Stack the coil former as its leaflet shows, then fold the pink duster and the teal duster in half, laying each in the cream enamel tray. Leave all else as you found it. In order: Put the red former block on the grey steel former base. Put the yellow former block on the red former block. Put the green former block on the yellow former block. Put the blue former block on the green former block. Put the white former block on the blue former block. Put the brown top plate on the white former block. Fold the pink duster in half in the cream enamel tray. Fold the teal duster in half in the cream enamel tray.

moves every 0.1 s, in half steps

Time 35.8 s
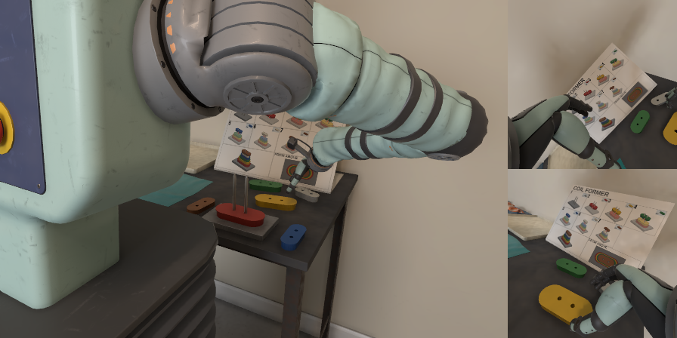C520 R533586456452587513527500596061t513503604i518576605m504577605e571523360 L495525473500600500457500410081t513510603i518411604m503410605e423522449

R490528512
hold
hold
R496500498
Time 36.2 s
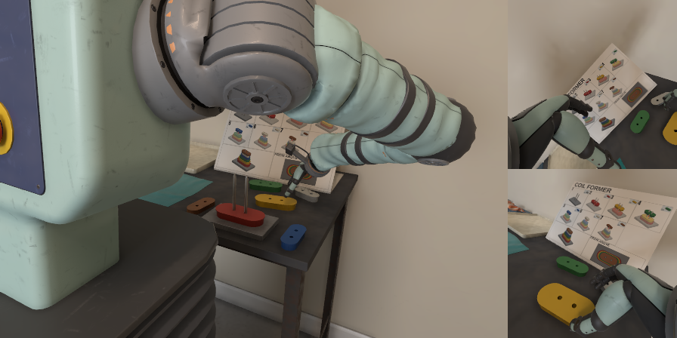C520 R532589457452587514526499596061t513503604i518576605m504577605e569525362 L495525473500600500457500410081t513510603i518411604m503410605e423522449

hold
hold
R493502498
R487510498499498501500
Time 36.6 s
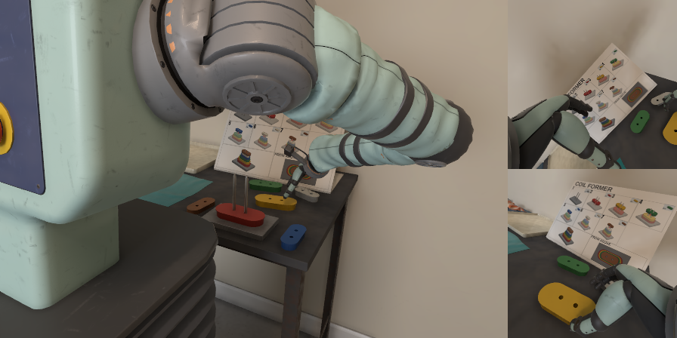C520 R531590457452587513526500597061t513503604i518576605m504577605e568526363 L495525473500600500457500410081t513510603i518411604m503410605e423522449

R482520501
R476528504
R476530504
R480526502
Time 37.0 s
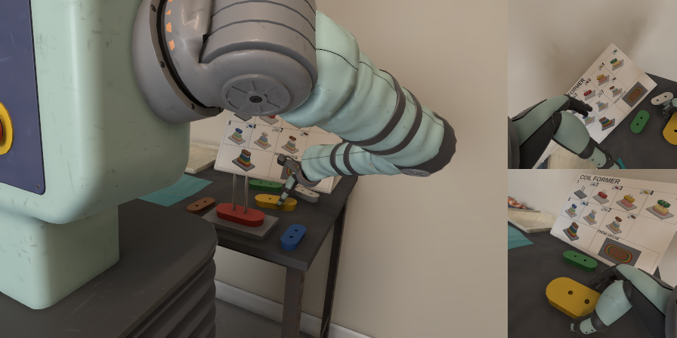C520 R527597458451586512525500597061t513503604i518576605m504577605e565530365 L495525473500600500457500410081t513510603i518411604m503410605e423522449

R486518500
R493508498
R496500498
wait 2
Rt500503500i500498500m499497500
Rt500505500i500495500m500495500
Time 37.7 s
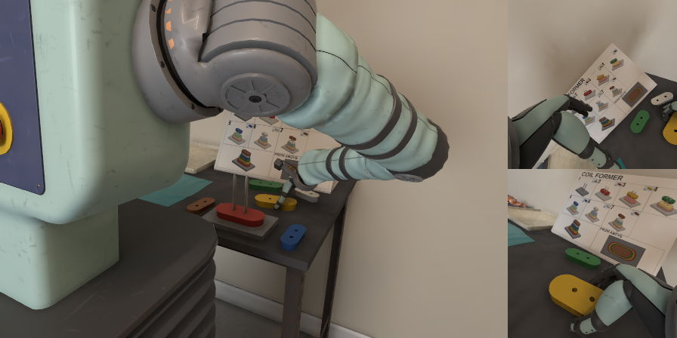C520 R526599459452587513526500597060t513503604i518576605m504576605e564533366 L495525473500600500457500410081t513510603i518411604m503410605e423522449

Rt500505500
R497498497t500505500i500495500m500495500
Rt500505500i500495500m500495500
Rt500505500i499500500
Rt500499500i500501500m499495500
